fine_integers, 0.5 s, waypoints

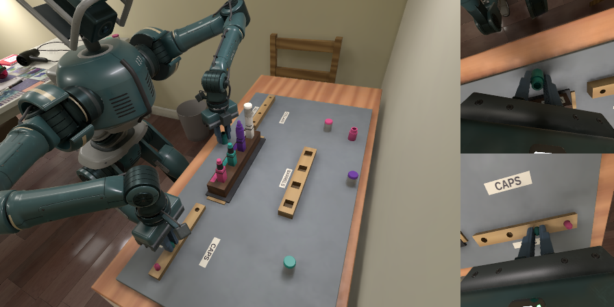R 429 -314 40, -1 0 -100, 0 -100 0, 11. L 367 87 35, 0 0 -100, 50 87 0, 24. Base. Camera 752 -512 604, -39 63 -67, 89 43 -11
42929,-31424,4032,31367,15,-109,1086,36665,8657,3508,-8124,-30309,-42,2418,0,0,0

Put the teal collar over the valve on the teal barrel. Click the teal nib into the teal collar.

42923,-31418,5375,31369,14,-110,0,36811,8506,4672,-7990,-30341,-43,1245,-10,7,-1
